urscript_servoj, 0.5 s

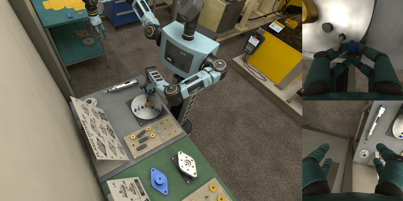R joints 28 122 -17 102 -59 98 91, 328 -494 396, 0 0 -100, 0 100 0, 96, tips 19 -56 131, 19 57 132, -19 57 132, -19 -57 132. L joints 73 -14 -114 98 -110 74 20, 206 -125 26, 0 0 -100, -14 -99 0, 12, tips 19 13 131, 19 -15 131, -19 -8 129, -19 6 128. Torso joints 803. Base. Camera 845 428 1079, -45 -38 -81, -69 72 5
servoj([0.4961, 2.1361, -0.2990, 1.7767, -1.0313, 1.7069, 1.5887]) # right
rq_move(36) # right
set_thumb([0.019, -0.056, 0.131]) # right
set_index([0.019, 0.057, 0.132]) # right
set_middle([-0.019, 0.057, 0.132]) # right
set_ring([-0.019, -0.057, 0.132]) # right
servoj([1.2802, -0.2418, -1.9842, 1.7071, -1.9124, 1.2845, 0.3420]) # left
rq_move(228) # left
set_thumb([0.019, 0.013, 0.131]) # left
set_index([0.019, -0.015, 0.131]) # left
set_middle([-0.019, -0.008, 0.129]) # left
set_ring([-0.019, 0.006, 0.128]) # left
set_torso([0.803])
set_base([0.000, 0.000, 0.0000])

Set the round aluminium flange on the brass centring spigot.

rq_move(101) # right
set_thumb([0.019, -0.042, 0.131]) # right
set_index([0.019, 0.044, 0.132]) # right
set_middle([-0.019, 0.044, 0.132]) # right
set_ring([-0.019, -0.045, 0.132]) # right
servoj([1.2795, -0.2414, -1.9847, 1.7062, -1.9122, 1.2838, 0.3412]) # left
rq_move(179) # left
set_thumb([0.019, 0.024, 0.131]) # left
set_index([0.019, -0.024, 0.131]) # left
set_middle([-0.019, -0.023, 0.131]) # left
set_ring([-0.019, 0.022, 0.130]) # left
set_base([0.000, 0.000, 0.0002])
